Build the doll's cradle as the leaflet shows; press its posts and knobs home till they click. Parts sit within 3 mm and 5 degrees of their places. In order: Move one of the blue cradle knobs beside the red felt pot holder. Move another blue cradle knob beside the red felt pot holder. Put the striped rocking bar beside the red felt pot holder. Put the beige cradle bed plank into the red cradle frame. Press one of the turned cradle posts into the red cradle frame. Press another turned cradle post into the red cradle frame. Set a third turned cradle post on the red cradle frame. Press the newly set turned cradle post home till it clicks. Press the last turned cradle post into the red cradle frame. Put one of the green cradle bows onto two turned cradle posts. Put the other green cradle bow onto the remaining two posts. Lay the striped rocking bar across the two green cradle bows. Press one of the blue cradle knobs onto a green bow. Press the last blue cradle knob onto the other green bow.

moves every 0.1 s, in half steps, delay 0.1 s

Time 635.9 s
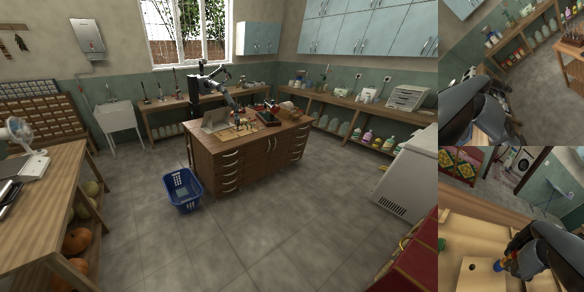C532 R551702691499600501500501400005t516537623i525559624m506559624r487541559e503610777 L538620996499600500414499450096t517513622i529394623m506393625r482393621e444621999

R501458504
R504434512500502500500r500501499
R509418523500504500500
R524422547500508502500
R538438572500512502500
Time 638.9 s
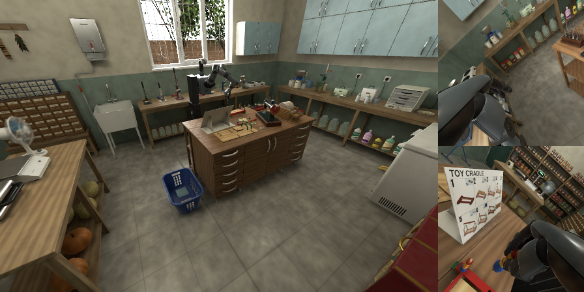C532 R526655816495600497419494442005t517537623i525559625m506558624r486543557e490560794 L538620996499600500414499450096t517513622i529394623m506393625r482393621e444621999

R467580553502514502500
R482596529
R493600511
R499590504
R498574502
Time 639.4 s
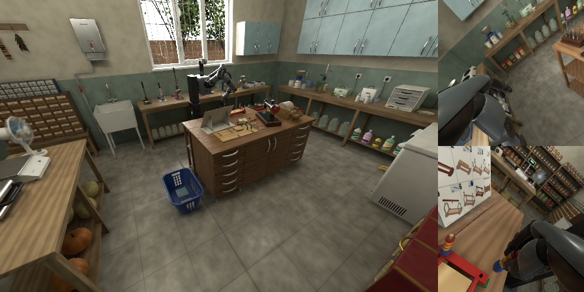C532 R518675828493600497413493450005t517537623i525559625m506558624r486543557e505578787 L538620996499600500414499450096t517513622i529394623m506393625r482393621e444621999

R498554500
R498536500
R500518500
R500506500
hold
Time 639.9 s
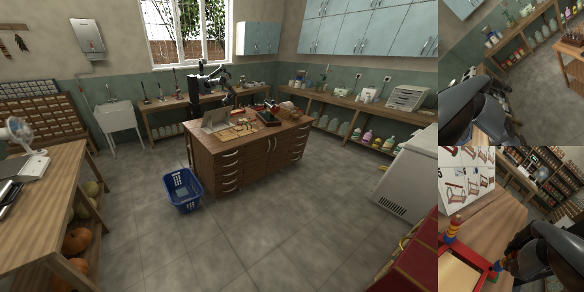C532 R518689828493600498413493451005t517537623i525559625m506558624r486543557e510592784 L538620996499600500414499450096t517513622i529394623m506393625r482393621e444621999

hold
hold
R500500498
R501502496498502500500
R501504496496502501500
R499504496
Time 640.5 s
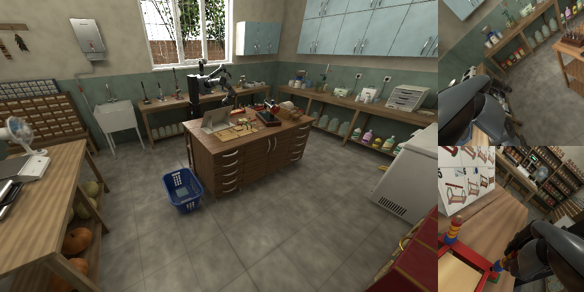C532 R518689828493600497413493451005t517537623i525559625m506558624r486543557e509592784 L538620996499600500414499450096t517513622i529394623m506393625r482393621e444621999

R500504498
R500506498
R500508500
R500508500
R500508500
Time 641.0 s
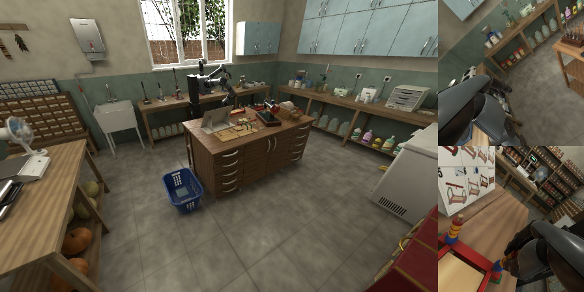C532 R518691827493600496413492451005t517537623i525559625m506558624r486543557e510594784 L538620996499600500414499450096t517513622i529394623m506393625r482393621e444621999

R500510500
R500510500
R500510500t507534482i498478490m500481489
R500508500
R500508500
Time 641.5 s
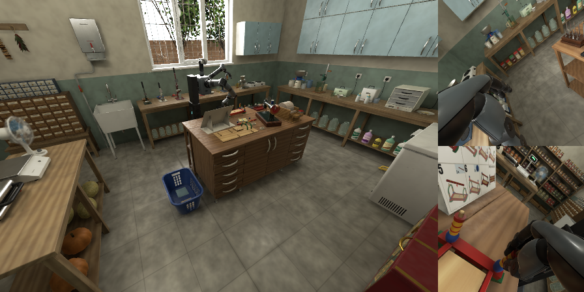C532 R518694827493600496413492451005t517537623i525559625m506558624r486543557e510597783 L538620996499600500414499450096t517513622i529394623m506393625r482393621e444621999

R500508500
R500510500
R500510500
R500510500
R502512498
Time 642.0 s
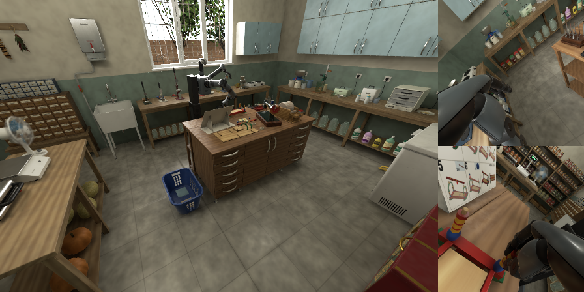C532 R518695827493600496413492451005t517537623i525559625m506558624r486543557e511599783 L538620996499600500414499450096t517513622i529394623m506393625r482393621e444621999

R502514498
R503516496
R503518496
R502502498500500500500t505536481i498480491m500483491
R503500496
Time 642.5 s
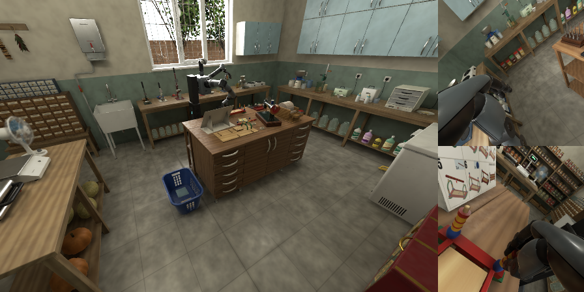C532 R517696828493600496413492451005t517537623i525559625m506558624r486543557e511600783 L537620997500600500414499450096t517513622i529394623m506393625r482393621e444621999

hold
hold
hold
hold
R501504496
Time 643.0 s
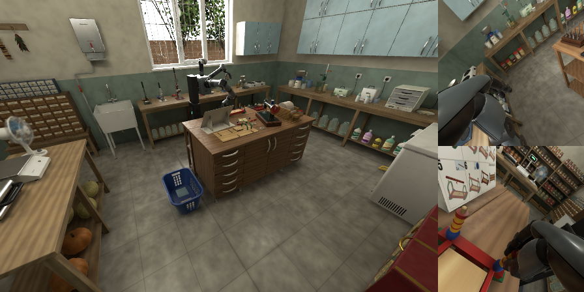C532 R518696828493600496413492452005t517538623i525559625m506558624r486543557e511599783 L538620996499600500414499450096t517513622i529394623m506393625r482393621e444621999

R501498496
R502492498
R500492500
hold
hold
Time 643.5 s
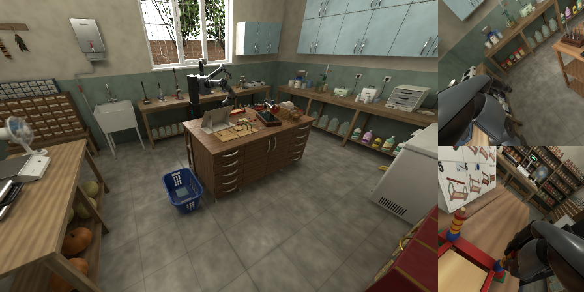C532 R518695827493600496413492452005t517537623i525559625m506558624r486543557e511598783 L538620996499600500414499450096t517513622i529394623m506393625r482393621e444621999

hold
hold
Rt503523490i499487495m500489494
R500500500t500504499i500498499m500498499
R500500500500502500500t500499500i500501500m500501500
Rt500499500i500501500m500501500
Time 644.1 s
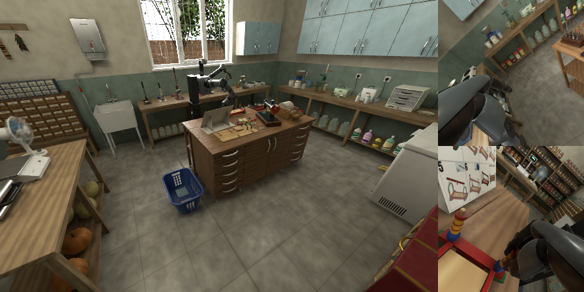C532 R518695827493600496413492451006t517537623i525560625m506559624r486543557e511598783 L538620996499600500414499450096t517513622i529394623m506393625r482393621e444621999

R500500500500500500500t500498500i500501500m500501500
R500496500t500498500i500502500m500502500
R502482500t500492500i501507500m500507500r500499503
R504466497t500489500i501510499m500512499r500498506
R508452481i501506500m500512499r500497507
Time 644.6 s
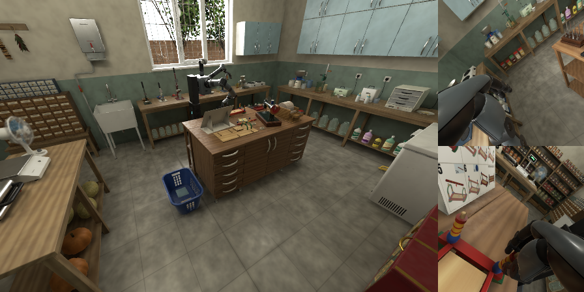C532 R518692827492600497413492452019t517530623i525566625m506565625r487542558e510596783 L538620996499600500414499450096t517513622i529394623m506393625r482393621e444621999

R511446460m500505500r500498506
R513452434m500499500
R515462413r500500502
R518466405m500498500
R520466405r500500501
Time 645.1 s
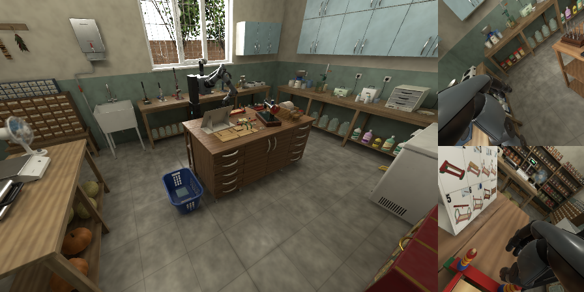C532 R522680811492600497413492452031t517523623i526571625m506571624r487540566e503573790 L538620996499600500414499450096t517513622i529394623m506393625r482393621e444621999

R518466407
R516468411
R514472423
R510476438
R508482455
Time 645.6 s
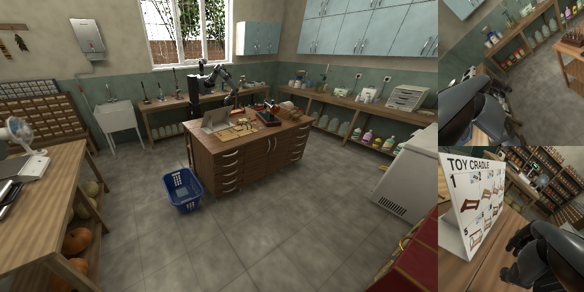C532 R527672788492600497413492452031t517523623i526571625m506571624r487540566e496561795 L538620996499600500414499450096t517513622i529394623m506393625r482393621e444621999

R506488469
R504494483
R501498494
hold
hold
B501500500
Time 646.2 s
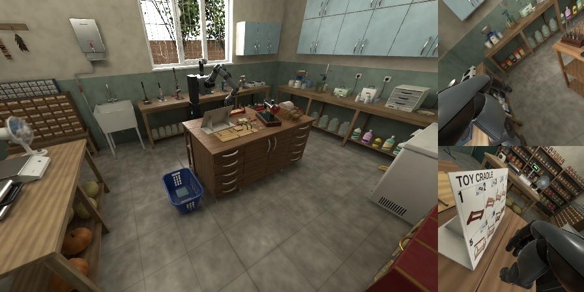C532 R528670782492600497413491452031t517523623i526571625m506571624r487540566e494560796 L538620996499600500414499450096t517513622i529394623m506393625r482393621e444621999

B508500500
B521500500
B536500501
B548500502
B556500502
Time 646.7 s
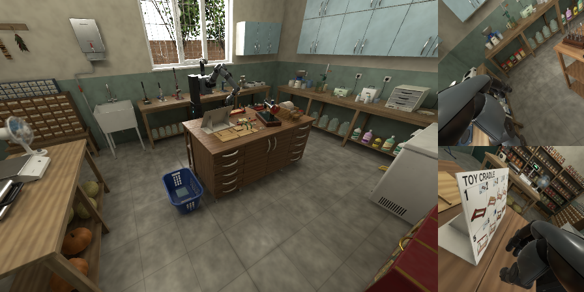C532 R533669786493600497413492452031t517523623i526571625m506571624r487540566e501560800 L544619999500600500414500450096t517513622i529394623m506393625r482393621e451621999

B558500501
B557500501
R496500499500500498500 B551500501
B542500501
B529500500
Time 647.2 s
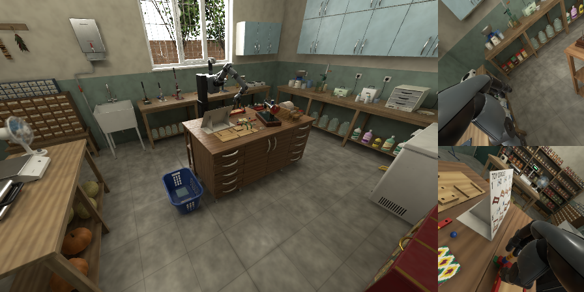C532 R559670801492600497413491452031t517523623i526571625m506571624r487540566e527560815 L569621999499600500414499449096t517513622i529394623m506393625r482393621e476621999

R496498497 B514500500
hold
hold
hold
hold
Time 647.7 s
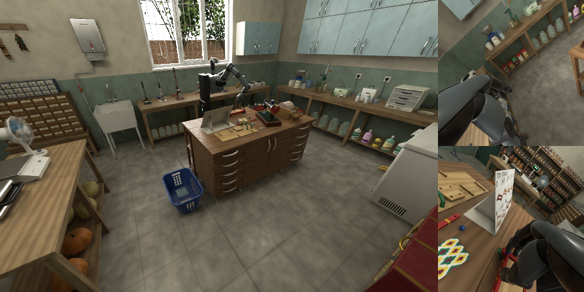C532 R568670806493600496413492452031t517523623i526571625m506571624r487540566e534560820 L577621999499600500414499449096t517513622i529394623m506393625r482393621e483621999

hold
hold
hold
hold
R500504484500500498500
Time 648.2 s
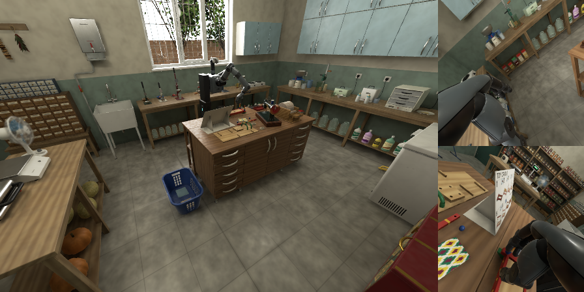C532 R568670806493600496413492452031t517523623i526571625m506571624r487540566e534560819 L577620999499600500414499449096t517513622i529394623m506393625r482393621e483621999

R506510467497500494500
R507518445495498493500
R508522426495498491500
R509524414494498487500
R510526408494498485500
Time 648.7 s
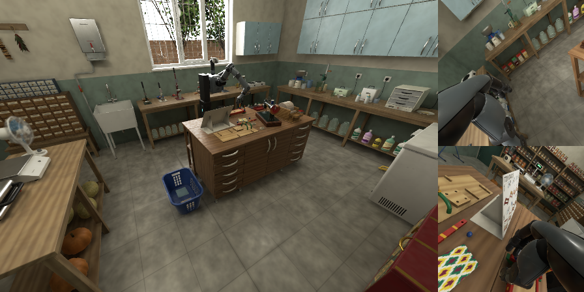C532 R569673795498600494413495451031t517523623i526571625m506571624r487540566e535561818 L577620999499600500414499449096t517513622i529394623m506393625r482393621e483621999

R509528404492498485500
R510528406492498487500
R512528406492498487500
R512528406492498485500
R509528404492498485500
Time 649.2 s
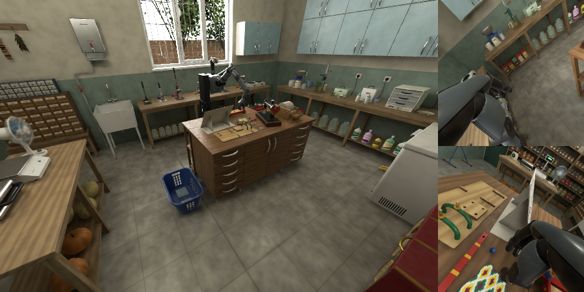C532 R573681769510599488413503450031t517523623i526571625m506571624r487540566e537567814 L577620999499600500414499449096t517513622i529394623m506393625r482393621e483621999

R509526404492498485500
R511528404492498485500
R512528406492498485500
R510528408492498485500
R509526414492498487500
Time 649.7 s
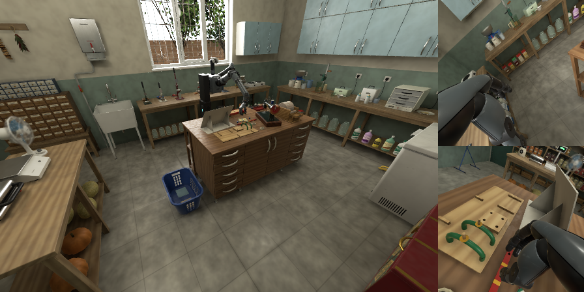C532 R576689744523596483415511448031t517523623i526571625m506571624r487540566e541578808 L577620999499600500414499449096t517513622i529394623m506393625r482393621e483621999

R508524426494498489500
R508522442495498491500
R509524464
R508524485
R505514495500500498500
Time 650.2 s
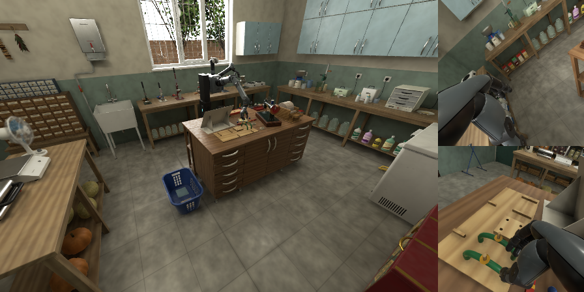C532 R579695726531593480417516446031t517523623i526571625m506571624r487540566e543590804 L577620999499600500414499449096t517513622i529394623m506393625r482393621e483621999

R502504500
hold
hold
hold
hold
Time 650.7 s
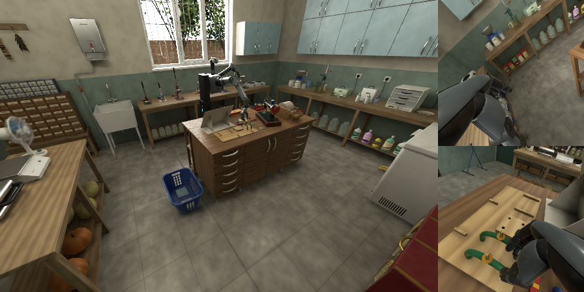C532 R580697726532592479417517446031t517523623i526571625m506571624r487540566e544592804 L577620999499600500414499449096t517513622i529394623m506393625r482393621e483621999

hold
R502500500
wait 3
R506508497
R511518494
R513528494
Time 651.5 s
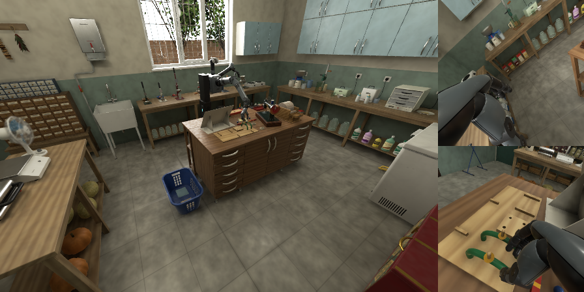C532 R581698725532592480417517446031t517523623i526571625m506571624r487540566e544593803 L577620999499600500414499449096t517513622i529394623m506393625r482393621e483621999

R513530492498500502500
R511526492
R507520495500500500500
hold
R500502500
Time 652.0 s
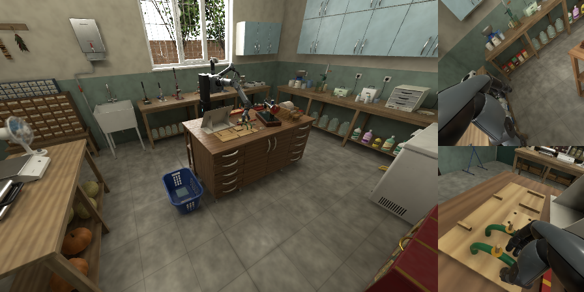C532 R584705724531593480417516446031t517523623i526571625m506571624r487540566e545602802 L577620999499600500414499449096t517513622i529394623m506393625r482393621e483621999

hold
hold
Rt500502500i500496499m500498500
Rt500504500i499494499m500496500
Ri499495500m500496500
Rt500504500i500496500m500496500
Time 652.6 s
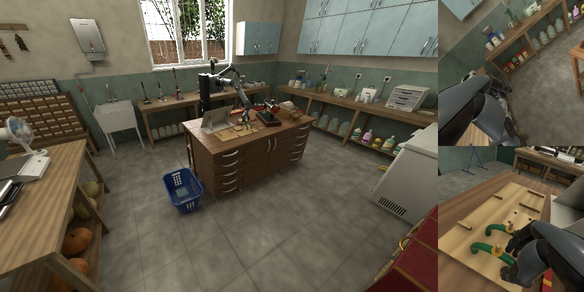C532 R584705724531593479417516446025t517526623i525566624m506568624r487540566e545603802 L577620999499600500414499449096t517513622i529394623m506393625r482393621e483621999

Rt500503500i500496500m500496500
Rt500503500i500495500m500496500
Rt500503500m500495500
Rt500503500i500496500m500495500
Rt500504500i500495500m500495500
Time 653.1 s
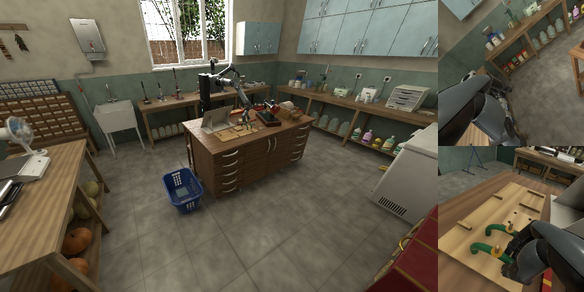C532 R584705724531593479417516446014t517530623i525560625m506561624r487540566e545603802 L577620999499600500414499449096t517513622i529394623m506393625r482393621e483621999

Rt500499500i500499500m500495500
Rt500504499i500498499m500499499
Rt501513497i500496498m500497498r500501498
Rt502520494i499492497m500494496r500500497
Rt502519494i499491497m500492496r500500497
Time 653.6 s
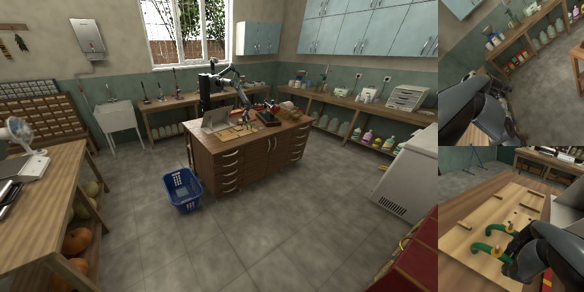C532 R584705724531593479417516446012t517531623i525559624m506559624r487540566e545603802 L577620999499600500414499449096t517513622i529394623m506393625r482393621e483621999

Rt502519494i499489497m500490496r500500497
Ri499489496r500500497
Rm500491496r500500497
Rr500500497
hold
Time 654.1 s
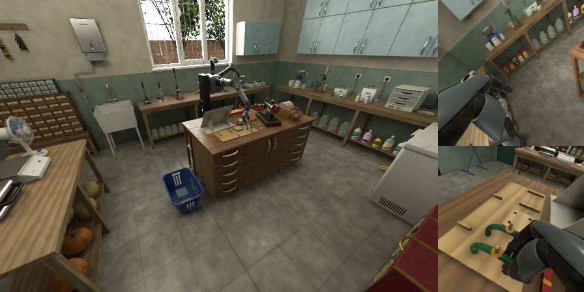C532 R584705724531593479417516446010t517532623i524558624m506558624r487540560e545603802 L577620999499600500414499449096t517513622i529394623m506393625r482393621e483621999

R500496500t502519493r500501497
R500482500
R498462502
R498444518r500501499
R500434542
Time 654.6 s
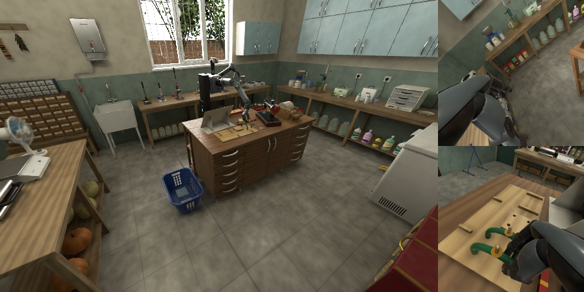C532 R584700724531593479417516446010t517532623i525558624m506558624r487541557e545599803 L577620999499600500414499449096t517513622i529394623m506393625r482393621e483621999

R499446571
R501462595
R500474605502500500500
R500476605
R498476605502500500500
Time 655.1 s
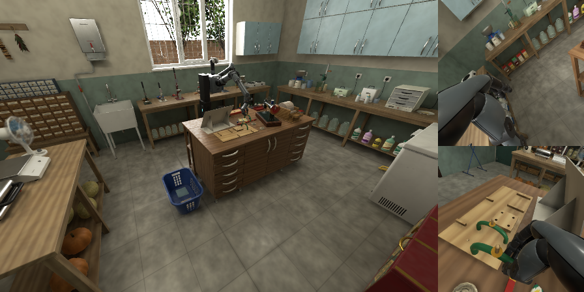C532 R583688746532592479418516446010t517532623i525558624m506558624r487542557e541578808 L577620999499600500414499449096t517513622i529394623m506393625r482393621e483621999

R498476605e479452523
R498476607502500500500
R500476607
R500476605
R500476605502500500500
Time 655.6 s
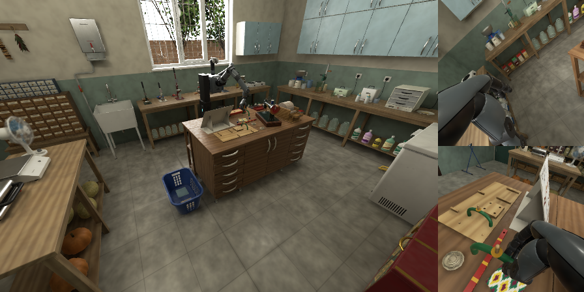C532 R583682771533592479418517446010t517532623i525558624m506558624r487542557e536566815 L577620999499600500414499449096t517513622i529394623m506393625r482393621e483621999

R498476605
R498476605
R498476605
R498476605502500500500e490490503
R500476605e486504488
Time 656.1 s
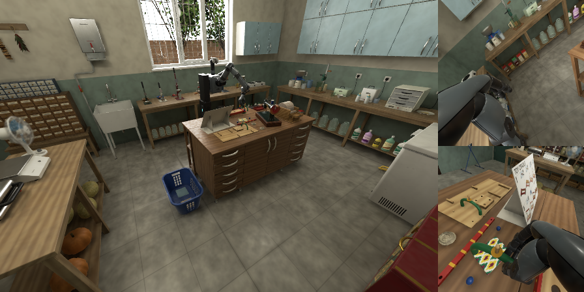C532 R582674801534592480418518446010t517532623i525558624m506558624r487542557e533559820 L577620999499600500414499449096t517513622i529394623m506393625r482393621e483621999

R500476603e494512485
R500476603e504512487
R500476603
R500476603
R500476603
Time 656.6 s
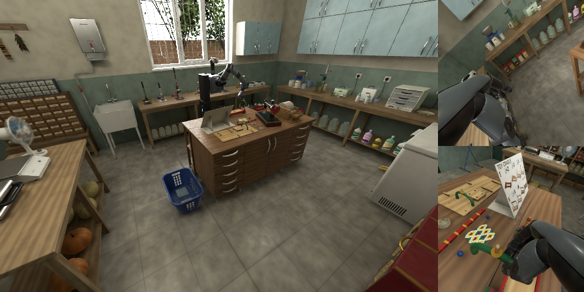C532 R582667829534592480418519446010t517532623i525558624m506558624r487542557e533561817 L577620999499600500414499449096t517513622i529394623m506393625r482393621e483621999

R499476601502498498500
R498482593
R498504575
R501526550
R501536526
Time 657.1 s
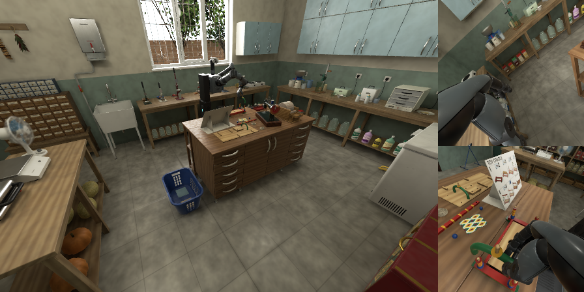C532 R581664853535592481419520445010t517532623i525558624m506558624r487542557e546577811 L577620999499600500414499449096t517513622i529394623m506393625r482393621e483621999

R501532508
R498518500
R498506500
hold
hold
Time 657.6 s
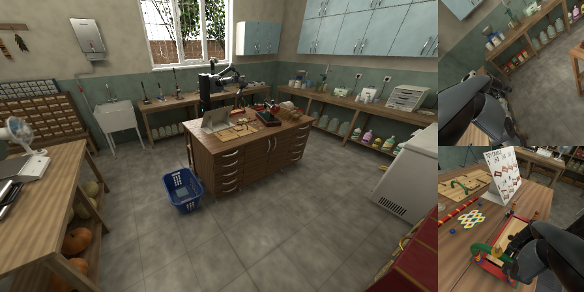C532 R581669855535592481419520445010t517532623i525558624m506558624r487542557e551592808 L577620999499600500414499449096t517513622i529394623m506393625r482393621e483621999

hold
R502502498498502502500
R502506498495502505500
R502508498t503519493r500501500
R500508500
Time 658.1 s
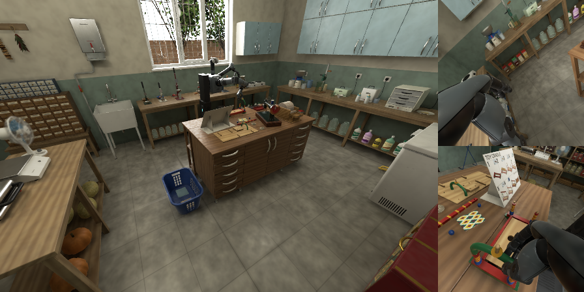C532 R581670855533592479418517446010t517532623i525558624m506558624r486542557e552595808 L577620999499600500414499449096t517513622i529394623m506393625r482393621e483621999

R500506500
R500508500
R500510500
R500510500
R500510500
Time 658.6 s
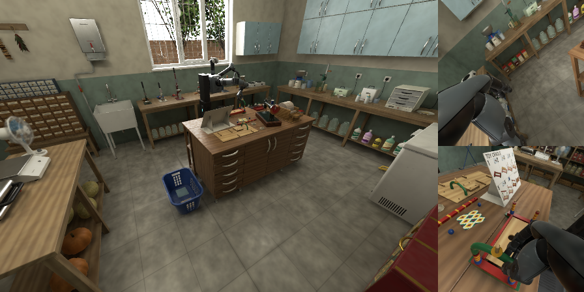C532 R581673855533592479418517446010t517532623i525558624m506558624r486543556e553599808 L577620999499600500414499449096t517513622i529394623m506393625r482393621e483621999

R500510500
R500510500
R500508500
hold
R500502500
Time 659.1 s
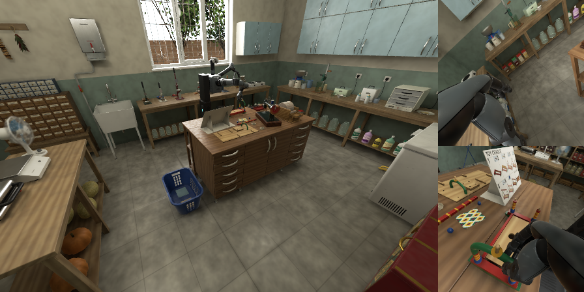C532 R581675855533592479418517446010t517532623i525558624m506558624r486543556e553601808 L577620999499600500414499449096t517513622i529394623m506393625r482393621e483621999

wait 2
Rt501510497i500495498m500496498
R500500500t499500500i500499500m500499500
Rt500499500i500501500m500501500
Rt500499500i500502500m500502500
Rt500499500i500502500m500502500
Rt500498500i500503500m500503500
Rt500492500i501510500m500509500r500498504
R500496500t500493500m500509500r500498506
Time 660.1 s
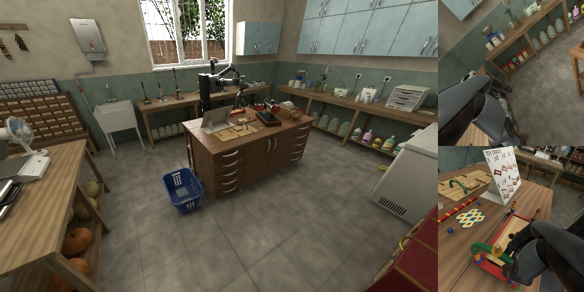C532 R581675855533592479418517446016t517529623i525561625m506561624r486543557e553601808 L577620999499600500414499449096t517513622i529394623m506393625r482393621e483621999

R498482502t500496500r500498507
R494462503r500499505
R490438501r500499504
R487424494
R486436474e447362529
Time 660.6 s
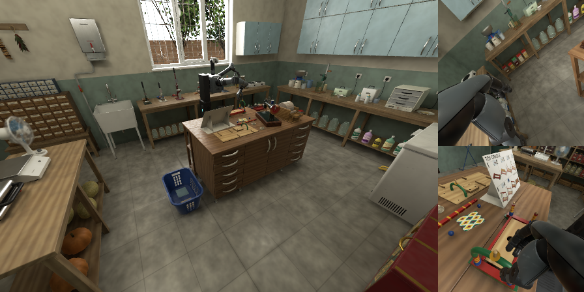C532 R580668855533592479418517446031t517523623i526570625m506570624r487540565e551593808 L577620999499600500414499449096t517513622i529394623m506393625r482393621e483621999

R486456453e428364536
R488472437
R487496417
R489516403e432462507
R490526396e444490491
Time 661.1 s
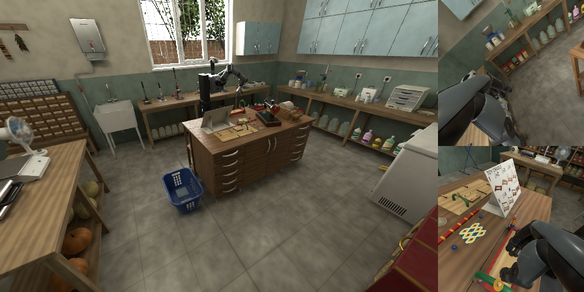C532 R577657841534592479418517445031t517523623i526570625m506570624r487540566e533562816 L577620999499600500414499449096t517513622i529394623m506393625r482393621e483621999

R491530398e457492498
R491532398
R491530398500502500500
R491528400
R489528399
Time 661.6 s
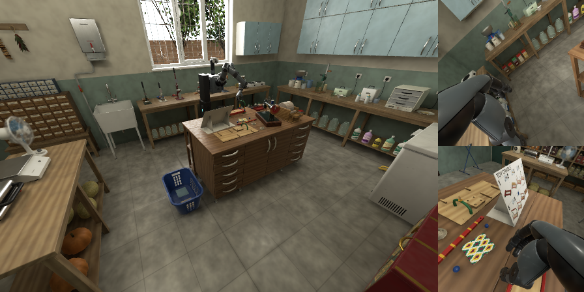C532 R575665814533592479418517446031t517523623i526571625m506570624r487540566e522558816 L577620999499600500414499449096t517513622i529394623m506393625r482393621e483621999

R490528396
R491530398
R491530400
R491528400
R491528400
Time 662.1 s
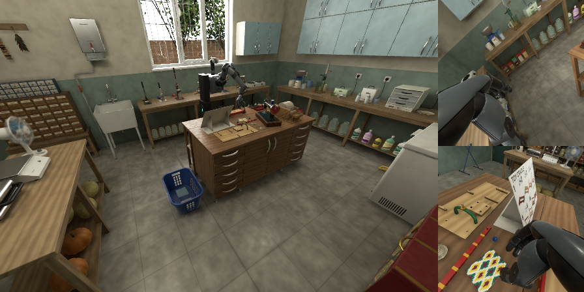C532 R573673789533592479418517446031t517523623i526571625m506570624r487540566e523559816 L577620999499600500414499449096t517513622i529394623m506393625r482393621e483621999

R489530399
R489530399
R491530398
R491530400
R491530400
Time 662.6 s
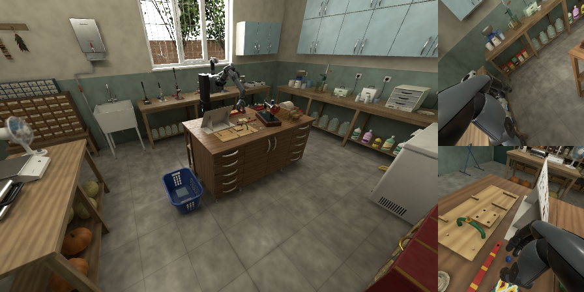C532 R570682759532592479418517446031t517523623i526571625m506570624r487540566e528566811 L577620999499600500414499449096t517513622i529394623m506393625r482393621e483621999

R491530398
R491530400
R491530402
R492528408
R494526424
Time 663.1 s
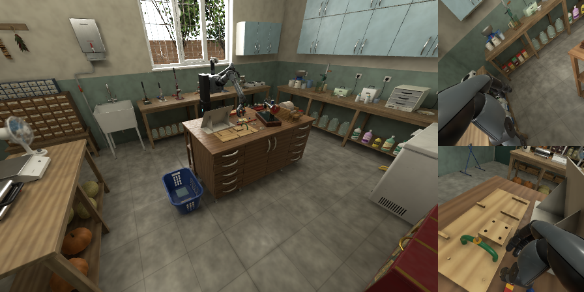C532 R568690732532593480418517446031t517523623i526571625m506570624r487540566e535579805 L577620999499600500414499449096t517513622i529394623m506393625r482393621e483621999

R498524442
R505526465
R508524485
R506516497
hold
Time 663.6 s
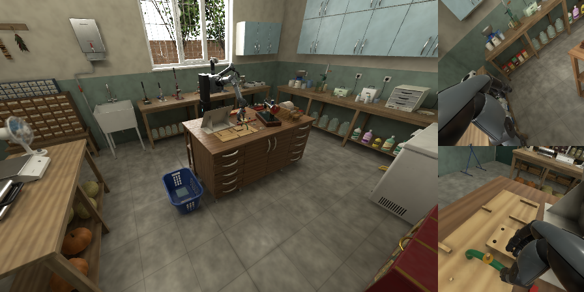C532 R568697718532593480418517446031t517523623i526571625m506570624r487540566e542591803 L577620999499600500414499449096t517513622i529394623m506393625r482393621e483621999

hold
hold
hold
R500500500
R498500500
hold
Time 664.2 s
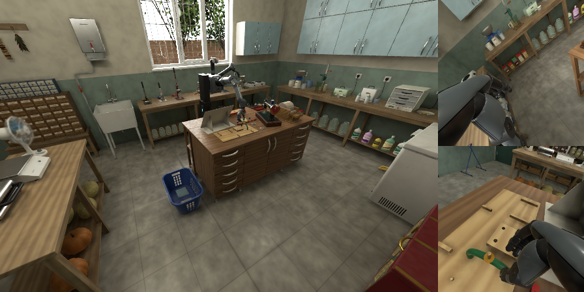C532 R568697718532592480418517446031t517523623i526571625m506570624r487540566e543592803 L577620999499600500414499449096t517513622i529394623m506393625r482393621e483621999

hold
hold
R508510499498500502500
R514520496
R513526494500500502500
R511526492
